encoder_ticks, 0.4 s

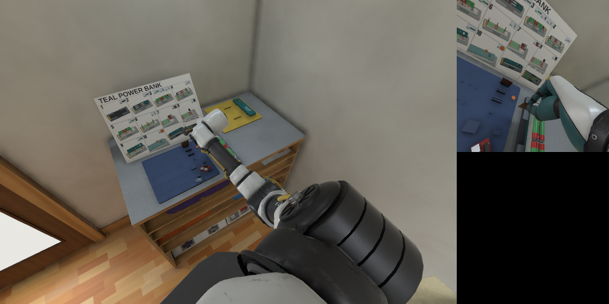R joints 19 23 87 7 -64 22, 557 -425 927, 12 -4 -99, 92 -37 13, 0, tips 15 41 124, 17 51 125, 7 45 62, -10 43 56, -22 42 51. Torso joints 422. Base. Head -46 48. Camera 49 -61 1523, 46 -48 -75, -71 -70 0
2266,2311,3035,2130,1318,2302,0,15,41,124,17,51,125,7,45,62,-10,43,56,-22,42,51,422,0,0,2048,1529,2594

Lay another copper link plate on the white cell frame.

2112,2467,3143,2235,1358,2398,0,20,68,111,22,25,111,7,45,62,-10,43,56,-21,41,51,422,0,0,2048,1530,2594
